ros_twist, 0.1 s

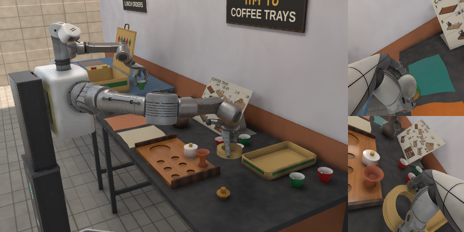R 575 -485 151, 0 -1 -100, 72 70 -1, 104, tips 9 -11 132, 25 108 136, 6 111 135, -11 107 132. L 638 426 244, 1 0 -100, -98 -21 -1, 49, tips 13 -17 134, 26 -82 135, 7 -83 135, -11 -47 60. Base. Camera -334 -1502 828, 50 79 -36, 84 -54 -4

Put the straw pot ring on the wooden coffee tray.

right_twist: {linear: {x: -0.061, y: 0.194, z: 0.003}, angular: {x: 0.01, y: 0.02, z: -0.09}}
right_gripper: {position: 0.089}
right_thumb: {thumb_x: 0.000, thumb_y: 0.000, thumb_z: 0.000}
right_index: {index_x: 0.000, index_y: 0.000, index_z: 0.000}
right_middle: {middle_x: 0.000, middle_y: 0.000, middle_z: 0.000}
right_ring: {ring_x: 0.000, ring_y: 0.000, ring_z: 0.000}
left_twist: {linear: {x: 0.000, y: 0.000, z: 0.000}, angular: {x: 0.00, y: 0.00, z: 0.00}}
left_gripper: {position: 0.035}
left_thumb: {thumb_x: 0.000, thumb_y: 0.000, thumb_z: 0.000}
left_index: {index_x: 0.000, index_y: 0.000, index_z: 0.000}
left_middle: {middle_x: 0.000, middle_y: 0.000, middle_z: 0.000}
left_ring: {ring_x: 0.000, ring_y: 0.000, ring_z: 0.000}
cmd_vel: {linear: {x: 0.000, y: 0.000}, angular: {z: 0.00}}
